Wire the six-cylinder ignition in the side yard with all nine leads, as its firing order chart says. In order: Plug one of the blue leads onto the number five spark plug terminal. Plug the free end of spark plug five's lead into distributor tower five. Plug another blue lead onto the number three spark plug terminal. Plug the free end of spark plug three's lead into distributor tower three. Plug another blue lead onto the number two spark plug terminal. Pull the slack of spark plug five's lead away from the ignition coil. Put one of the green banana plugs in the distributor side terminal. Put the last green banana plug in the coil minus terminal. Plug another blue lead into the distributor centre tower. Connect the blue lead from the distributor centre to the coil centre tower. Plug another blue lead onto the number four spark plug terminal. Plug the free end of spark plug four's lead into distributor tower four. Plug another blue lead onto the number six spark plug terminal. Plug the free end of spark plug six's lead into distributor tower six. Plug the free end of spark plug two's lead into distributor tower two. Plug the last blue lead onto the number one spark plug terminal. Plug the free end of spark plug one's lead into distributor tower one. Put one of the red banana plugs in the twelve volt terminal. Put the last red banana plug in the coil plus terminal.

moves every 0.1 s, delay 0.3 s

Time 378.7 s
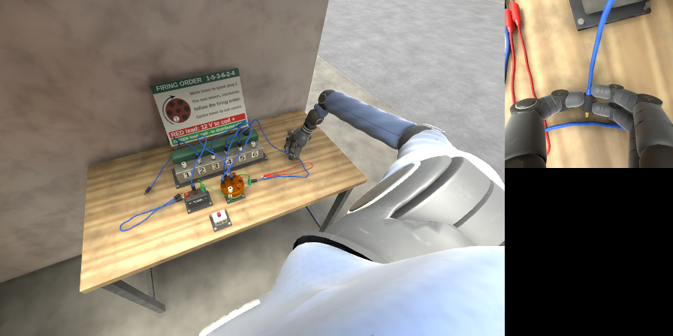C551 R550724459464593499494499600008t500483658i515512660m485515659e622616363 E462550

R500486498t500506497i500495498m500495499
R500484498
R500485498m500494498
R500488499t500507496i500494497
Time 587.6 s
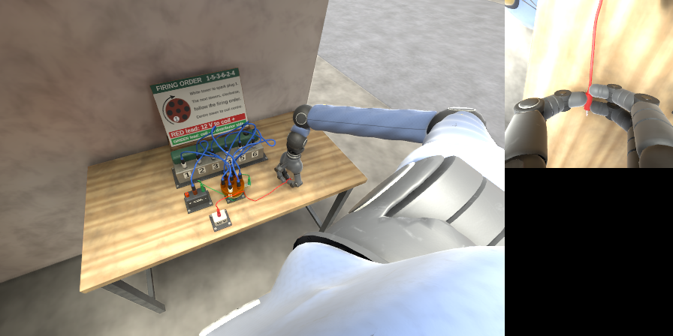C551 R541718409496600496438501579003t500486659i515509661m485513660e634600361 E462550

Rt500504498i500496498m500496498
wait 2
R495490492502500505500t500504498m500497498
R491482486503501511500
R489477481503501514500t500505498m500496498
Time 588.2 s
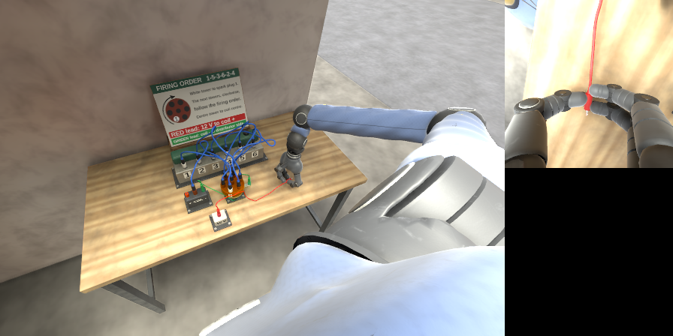C551 R541718409496600496438501579003t500486659i515509661m485513660e634600361 E462550

R487474479503501516500t500505497i500495497
R485473478503502517500t500506497m500495498
R483473478503503518500
R482473477503503520500
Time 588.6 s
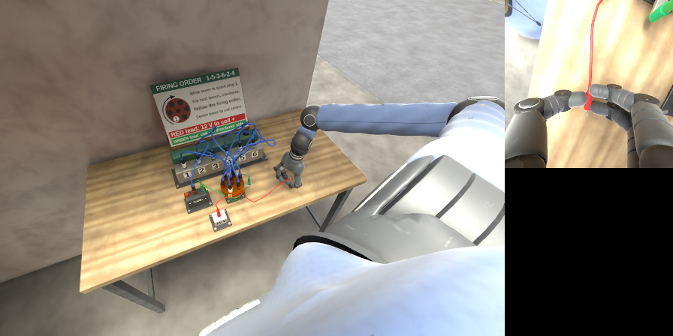C551 R537711403481598500440488579003t500486659i515510661m485513660e644582358 E462550

R481472475503503521500t500507496i500494496m500494497e498430505
R481471474503504521500e496446503
R479470473503505523500e496460502
R477470472503505524500t500508495i500493496m500493496
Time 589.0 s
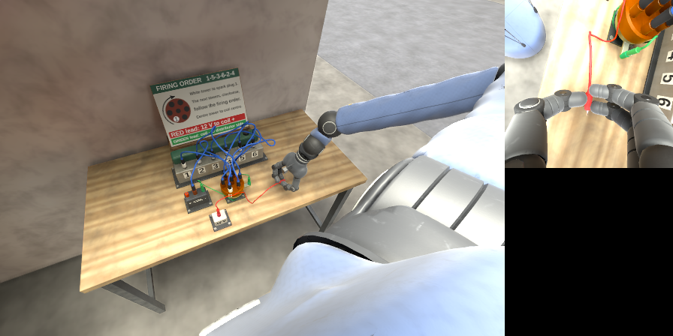C551 R529700394457590506449470580003t500486659i515509661m485513660e646552359 E462550

R475471471502506525500
R474473471501508526500
R472475472500509527500t500506497i500494497m500495497
R470477473499509528500t500503498i500496498m500497498
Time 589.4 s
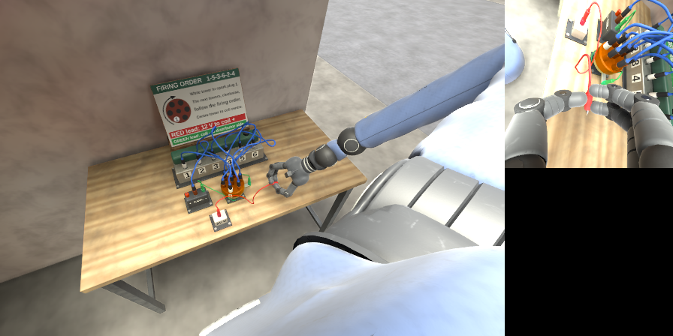C551 R518688383431571514468452582003t500486658i515509660m485513660e646542360 E462550

R469482475497509527500t500503499m500497499
R469487477494510526500
R468491479493510526500
R468493481492509524500t500505498m500496498
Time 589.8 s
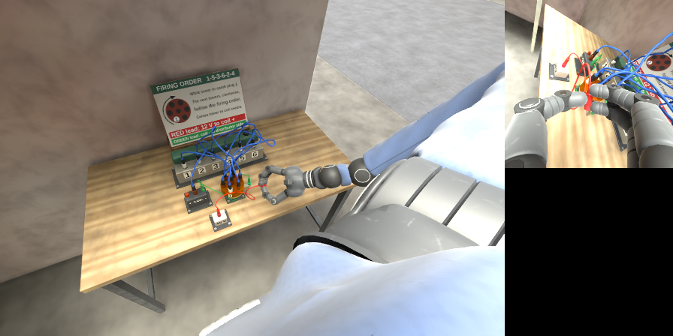C551 R505677372412540524499447585003t500486658i515509661m485513660e649560356 E462550

R468495483492508522500
R466496485493509519500
R465497485493509517500t500506497i500495497m500495497
R464498487494509514500
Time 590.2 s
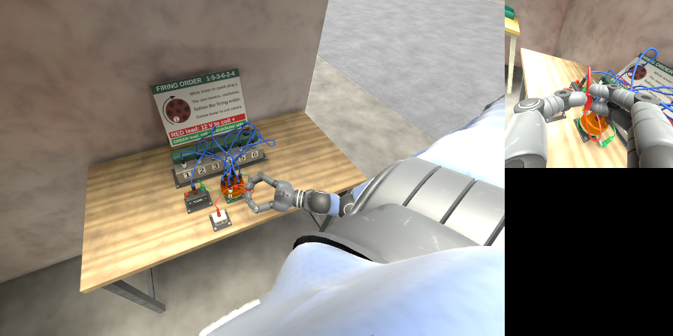C551 R491673365406511534527462588003t500486659i515509661m485513660e649594346 E462550

R464498489495510511500t500507496i500494496m500494497
R465498490496511508500
R466500491498512505500e470561469
R467501493499513503500t500508495i500493496m500493496e466559468
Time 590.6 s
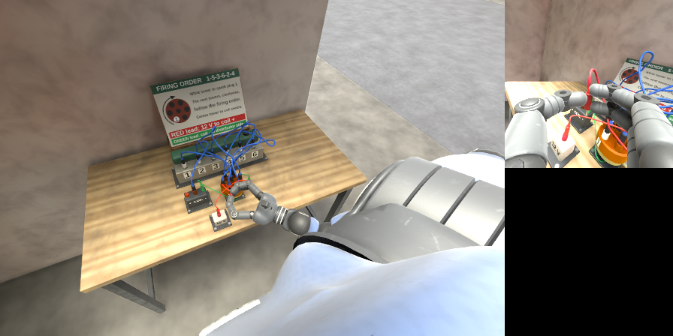C551 R476671360412492546547480586003t500486659i515509661m485513660e642627332 E462550

R469501495499514501500e464555465
R471502496498514500500t500506497i500494497m500494497e461551463
R472503496498514500500t500503498i500496498m500496498e458548462
R474503497497514499500t500503499m500497499e454545461
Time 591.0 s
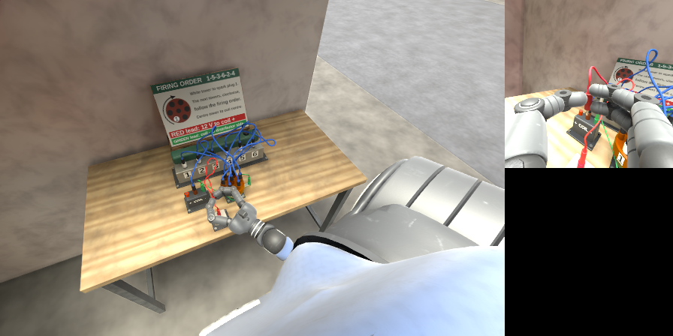C551 R461671358423487562564487576003t500486658i515509660m485513660e627653317 E462550

R475503499496515499500e450542461
R476504500496515499500
R477505501496515499500
R479505501496516500500t500505498m500495498
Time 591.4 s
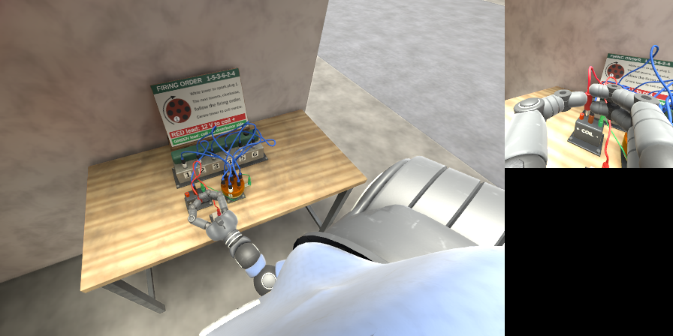C551 R450673358438491578579489561003t500485659i515509661m485513660e606674300 E462550

R481505502495517500500
R482505503495517499500t500506496i500495497m500495497
R482506504496517499500
R483508507498519500500e429513471
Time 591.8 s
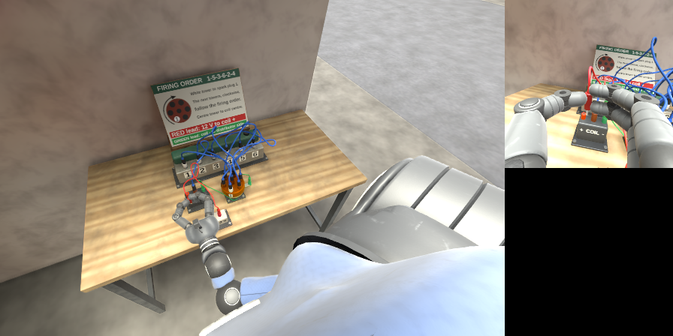C550 R440677360461497592592492538003t500486659i515509661m485513660e580689282 E462550

R482509509499520501500
R482511515501519501500t500503499i500497498m500497499
R484512521503518501500e431499482
R490514529503513501500e447497477
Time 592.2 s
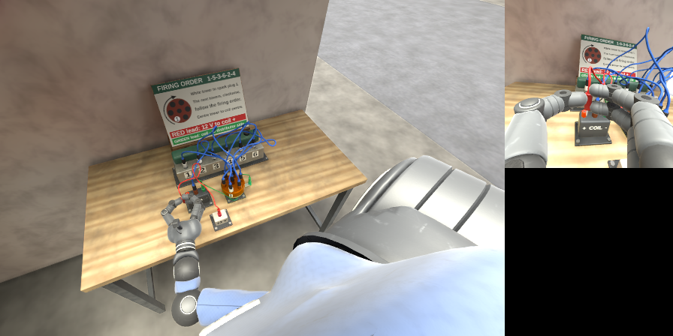C550 R434680364484500599599493516003t500486658i515509660m485513660e549694269 E462550

R497515536501506500500e467496474
R503515534500502500500t500505498i500495498m500496498e484497486
R504514526e496499502
R502509516
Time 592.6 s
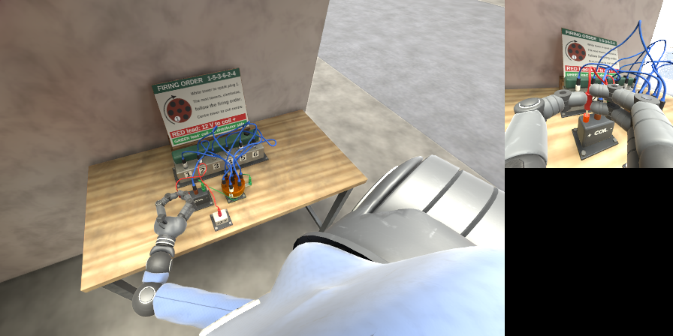C550 R430687378508496600600494492003t500486659i515510661m485513661e526693259 E462550

Rt500506497i500494497m500495497
R500499499
Rt500507496m500494497
hold
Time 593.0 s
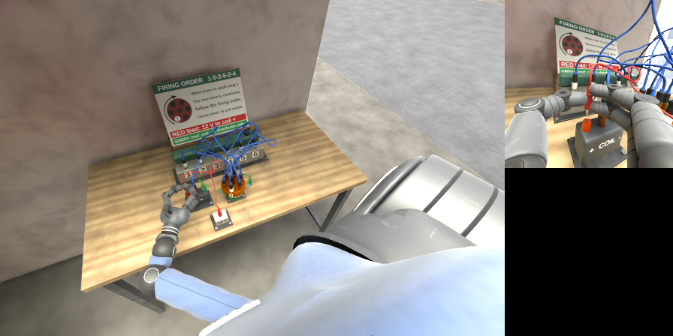C550 R431692385508496600599494491003t500486659i515509661m485513661e524693260 E462550

Rt500508496i500493496m500493497
Rt500506497i500494497m500495498
Rt500503498i500496498m500497498
hold
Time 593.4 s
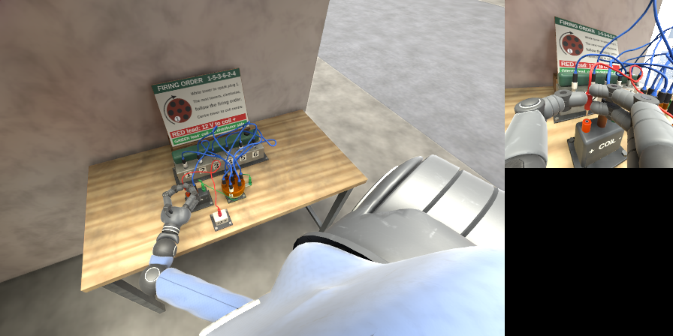C550 R431692385508497600600494492003t500486659i515509661m485513660e524693260 E462550

R500499498499500500500
R501500498497500502500
R501501497495500504500
R501503497t500505497i500495497m500495498
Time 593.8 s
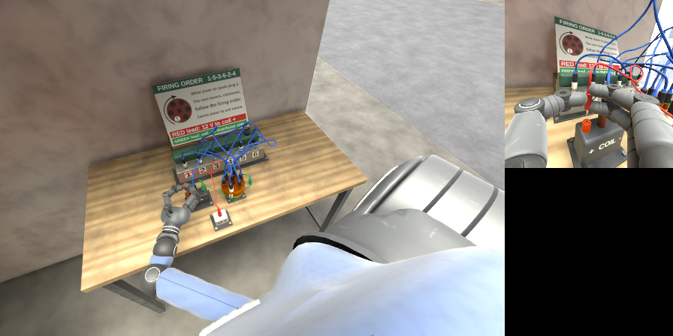C550 R431692385508497600600494492003t500486659i515509661m485513660e524693260 E462550

R501504497
R500504498
R500503499t500507497i500494497m500494498
R500502500
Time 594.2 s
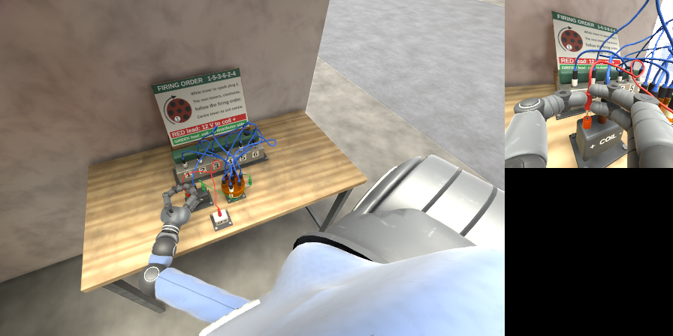C550 R431694385508502600600498492003t500486659i515509661m485513660e524693258 E462550

R500501501t500504498i500496498m500497498
R500500501
R500500500
R500502499
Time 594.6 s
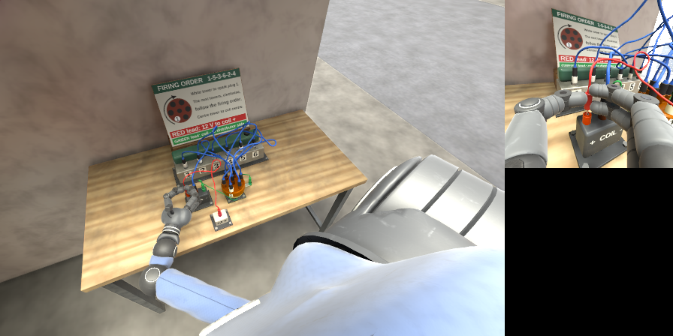C550 R431695385508502600600498492002t500486659i515509661m485513661e524693258 E462550

R500502498
Rt500505497i500495497m500495498
R500500499
hold
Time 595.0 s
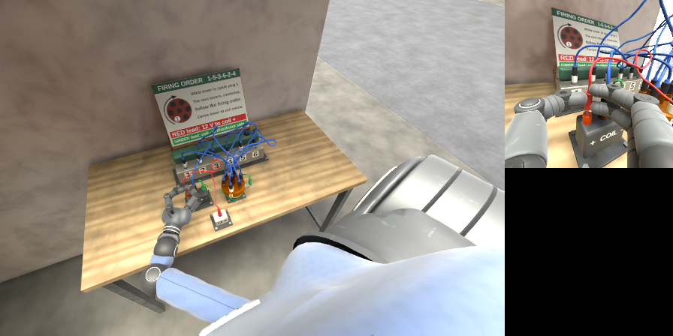C550 R431696385508502600600498492003t500486659i515509661m485513660e524693258 E462550

Rt500506497i500494497m500494498
hold
Rt500507496i500493496m500493497
hold
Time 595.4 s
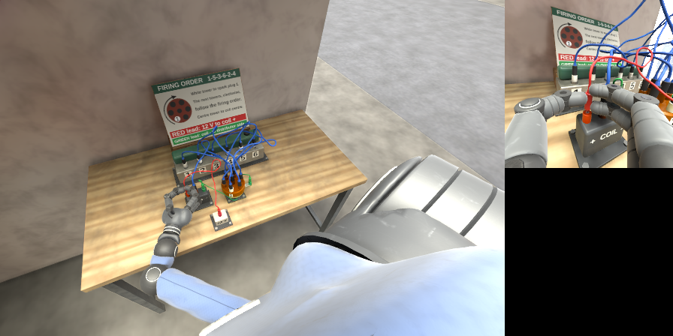C550 R431697385508502600600498492003t500486659i515509661m485513661e524693258 E462550

R500501499t500506497i500495497m500495497
R500502499t500504498i500496498m500496498
R500502499
R500502499
R500502499
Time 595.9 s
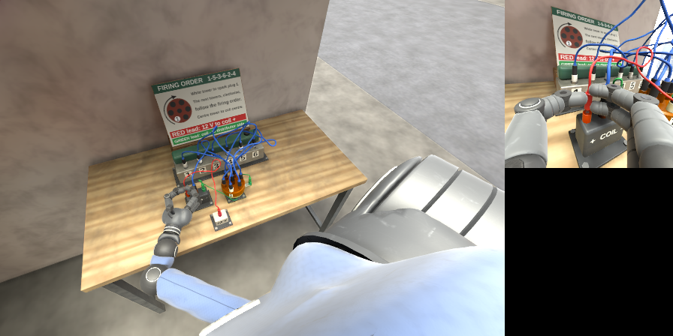C550 R431697385508502600600498492003t500486659i515509661m485513660e524693258 E462550

hold
hold
R499500499t500505497i500495497m500495498
Rt500502498i500499498m500498498
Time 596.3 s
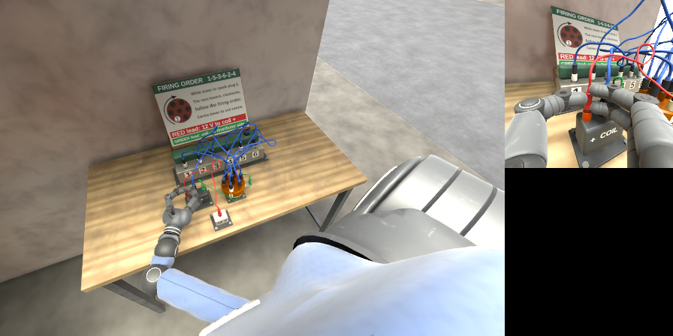C550 R431698386508502600600498492003t500486659i515509661m485513660e524693258 E462550

R500500500t500497499i500506498m500503499
R500499500500500499500t500494500i500509499m500505499
R499497499500500493500i500509500m500505500
R499493499500500486500t500495501
R499489500500499479500t500498500i500502500e500500504
